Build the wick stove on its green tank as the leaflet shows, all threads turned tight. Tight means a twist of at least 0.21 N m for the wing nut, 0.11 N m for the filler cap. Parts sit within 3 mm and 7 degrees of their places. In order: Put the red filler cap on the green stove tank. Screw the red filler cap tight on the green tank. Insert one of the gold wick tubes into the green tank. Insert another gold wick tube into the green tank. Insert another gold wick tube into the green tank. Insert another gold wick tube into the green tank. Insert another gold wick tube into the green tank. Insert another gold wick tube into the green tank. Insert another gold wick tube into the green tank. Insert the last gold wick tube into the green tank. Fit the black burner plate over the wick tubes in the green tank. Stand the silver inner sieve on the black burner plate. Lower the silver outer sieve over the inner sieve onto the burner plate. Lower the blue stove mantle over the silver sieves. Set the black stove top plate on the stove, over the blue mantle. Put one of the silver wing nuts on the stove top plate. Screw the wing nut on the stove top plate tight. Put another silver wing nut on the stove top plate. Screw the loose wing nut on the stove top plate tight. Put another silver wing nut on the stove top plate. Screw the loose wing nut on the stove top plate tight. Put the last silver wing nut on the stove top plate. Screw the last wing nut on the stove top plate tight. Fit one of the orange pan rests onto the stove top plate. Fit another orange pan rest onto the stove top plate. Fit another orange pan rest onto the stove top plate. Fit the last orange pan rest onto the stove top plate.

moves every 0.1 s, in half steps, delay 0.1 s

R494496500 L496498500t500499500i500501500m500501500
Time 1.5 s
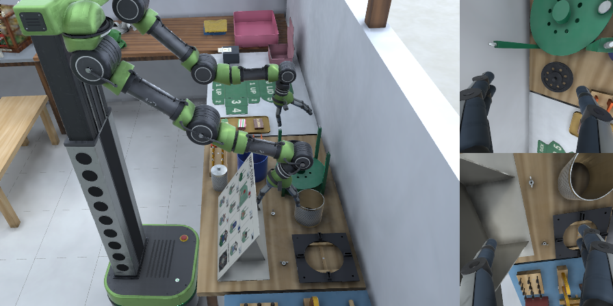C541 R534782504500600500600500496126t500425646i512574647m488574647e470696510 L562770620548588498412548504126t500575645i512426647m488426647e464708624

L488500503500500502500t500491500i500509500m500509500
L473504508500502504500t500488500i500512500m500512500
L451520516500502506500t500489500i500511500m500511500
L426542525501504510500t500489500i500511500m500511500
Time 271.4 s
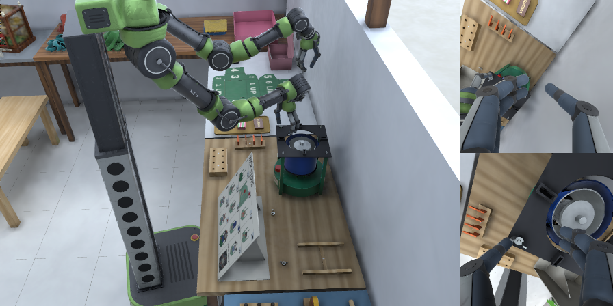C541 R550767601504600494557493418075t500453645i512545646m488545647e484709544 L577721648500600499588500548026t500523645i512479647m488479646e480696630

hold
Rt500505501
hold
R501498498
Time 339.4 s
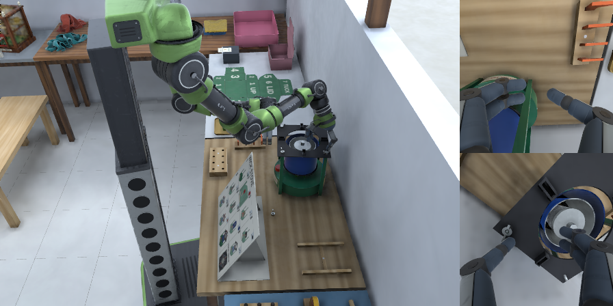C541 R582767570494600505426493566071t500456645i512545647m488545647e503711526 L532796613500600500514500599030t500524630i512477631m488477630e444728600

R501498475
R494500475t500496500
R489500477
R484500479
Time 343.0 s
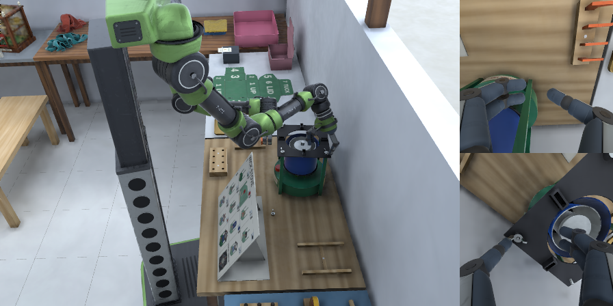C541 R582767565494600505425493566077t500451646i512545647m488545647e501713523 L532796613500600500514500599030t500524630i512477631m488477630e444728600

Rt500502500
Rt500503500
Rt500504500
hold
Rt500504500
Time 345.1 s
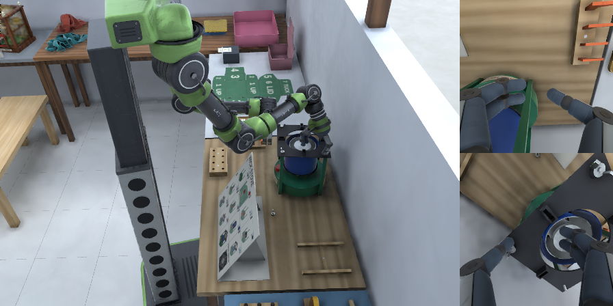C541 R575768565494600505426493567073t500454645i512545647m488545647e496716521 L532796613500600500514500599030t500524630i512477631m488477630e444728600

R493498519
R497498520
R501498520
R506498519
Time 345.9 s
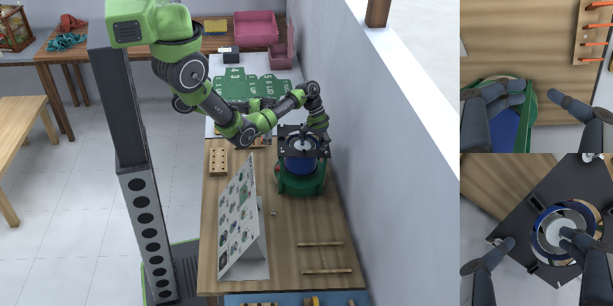C541 R576767571494600504426493567071t500457645i512545647m488545647e499713526 L532796613500600500514500599030t500524630i512477631m488477630e444728600

R518500502t500498500
R520498497
R520498492t500497500
R519500490t500496500
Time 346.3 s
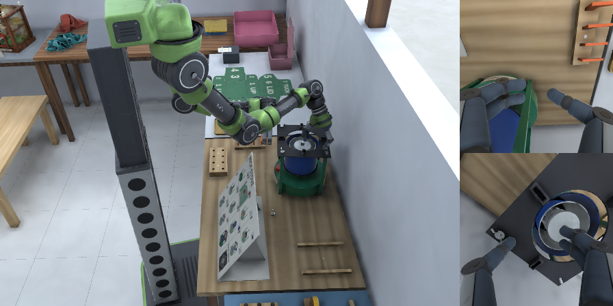C541 R579768572494600505426493567070t500458646i512545647m488545647e502711527 L532796613500600500514500599030t500524630i512477631m488477630e444728600

R516500487t500495500
R511500483
R508498479t500495500
R504498476
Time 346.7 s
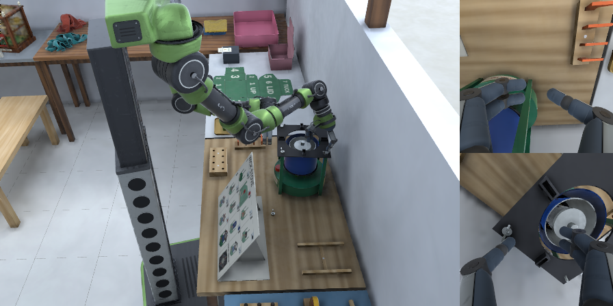C541 R582768570494600505426493566071t500456646i512545647m488545647e503711526 L532796613500600500514500599030t500524630i512477631m488477630e444728600

R501500475t500495499
R494500475t500495499
R489500477
R488498481
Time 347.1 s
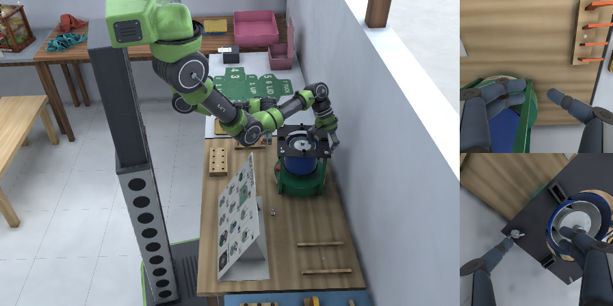C541 R583768567494600505426493566074t500453645i512545647m488545647e503712524 L532796613500600500514500599030t500524630i512477631m488477630e444728600

R493498489t500499500
R499496497
R500488500t500502500
R499478502t500500501i500493492m500494492
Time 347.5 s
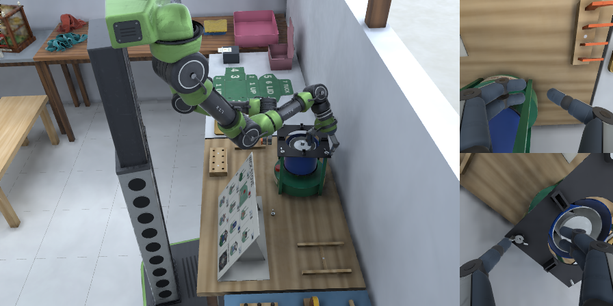C541 R582768565494600505426493566077t500450645i512545647m488545647e502713523 L532796613500600500514500599030t500524630i512477631m488477630e444728600

R497472501t500501501i500488485m500488485
R498472499500498500500i500488485m500488485
R501482496500490500500t500500499i500490491m500490491
R502492494501480498500t500501499i500502500m500502500
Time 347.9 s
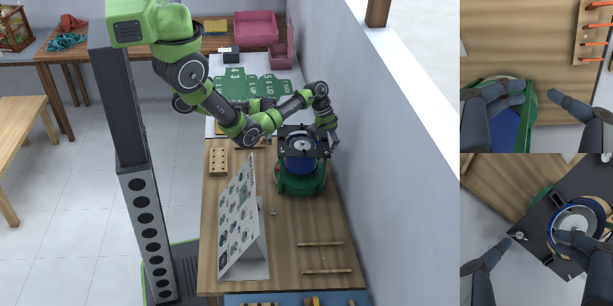C541 R582763565494600505425493566063t500451646i512532632m488532633e502713523 L532796613500600500514500599030t500524630i512477631m488477630e444728600

R505500493499468497500t500510499i500498500m500498500
R505502491499460497500t500506498i500494499m500497499
R506504489499454497500t500512486i500497497m500497497
R509504488499452496500t500510485i500498498
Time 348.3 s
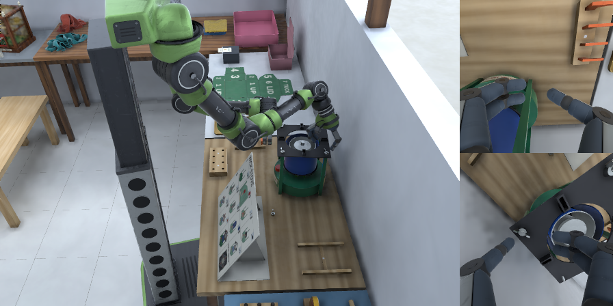C541 R583763564494600503414494550053t500458644i512528632m488529632e500715521 L532796613500600500514500599030t500524630i512477631m488477630e444728600

R509506488499452496500t500510487i500497499m500496499
R507508488499452496500t500510494i500497500m500496500
R508508490499452496500t500504500i500496499m500495499
R506512489499452496500t500502500i500499501m500499501
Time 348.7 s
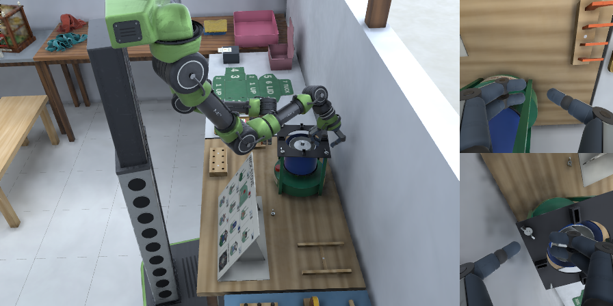C541 R585764562496600501404496527039t500469630i512525630m488526630e498716519 L532796613500600500514500599030t500524630i512477631m488477630e444728600

R508512490499452496500t500503499i500498500m500498500
R506512489499454496500t500510495i500494498m500494498
R506512489501460496500t500502499i500499500m500499500
R505512491501466496500t500500501i500501501
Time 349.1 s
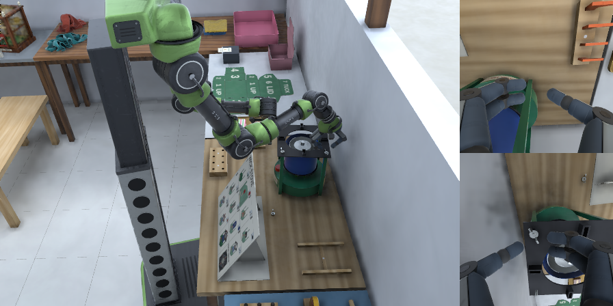C541 R587767560498600499400498494027t500477628i512521629m488522630e496718515 L532796613500600500514500599030t500524630i512477631m488477630e444728600

R505508493501474496500m500503501
R502506494501482498500
Ri500501500
R498500499500496500500
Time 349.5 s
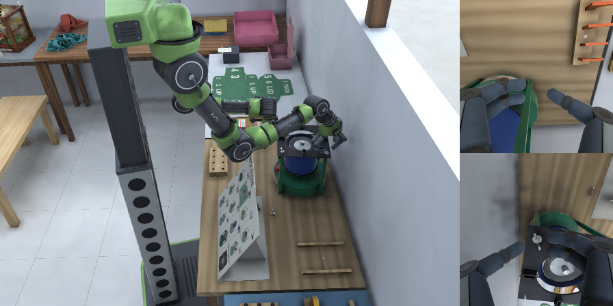C541 R588769559500600500402500479032t500475629i512523631m488524630e495719513 L532796613500600500514500599030t500524630i512477631m488477630e444728600

hold
hold
hold
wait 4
R496504501502506501500
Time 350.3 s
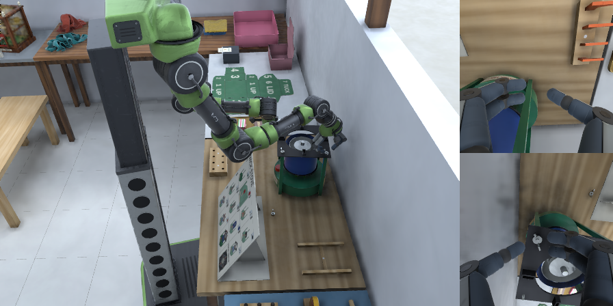C541 R588769559500600500402500478032t500475630i512524631m488524630e495719513 L532796613500600500514500599030t500524630i512477631m488477630e444728600

R495512502502510501500t500504500i500496500m500496500
R495522502t500505500i500495500m500495500
R496528501t500505500i500495500
R498522499t500505500i500495500m500495500
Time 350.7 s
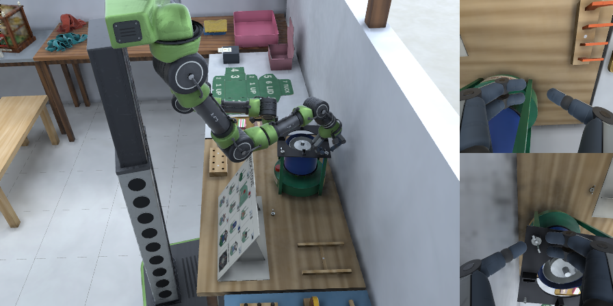C541 R587772560499600500402499483024t500479629i512520631m488520630e495719513 L532796613500600500514500599030t500524630i512477631m488477630e444728600

Rt500505500i500495500m500495500
Rt500505500i500495500m500495500
Rt500505500i500495500m500495500
Rt500505500i500495500m500495500
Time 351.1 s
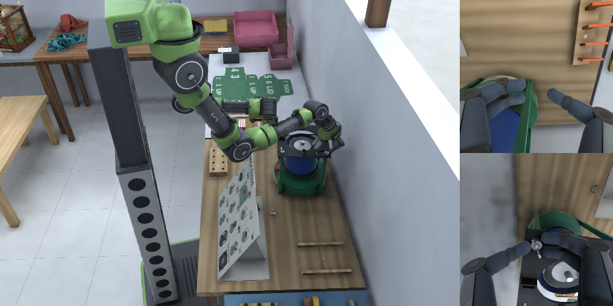C541 R587774560499600500402500483014t500484629i512515631m488515630e495719513 L532796613500600500514500599030t500524630i512477631m488477630e444728600

Rt500501500i500495500m500495500
Rt500499500i500495500m500495500
R496500499501504498500i500495500m500501500
R498500499501526498500t500501500i500499500m500499500
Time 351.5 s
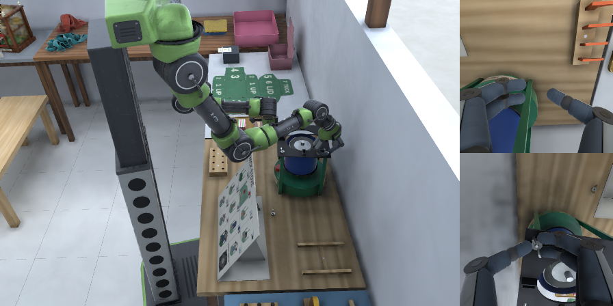C541 R587774560499600500401500483009t500485630i512510631m488511631e495719513 L532796613500600500514500599030t500524630i512477631m488477630e444728600

R498500499500550500500t500508496i500497497m500495497
R498500499500566500500t500514492i500493495m500490495
R498498499498572499500t500517488i500489493m500486492
R497498501498572499500
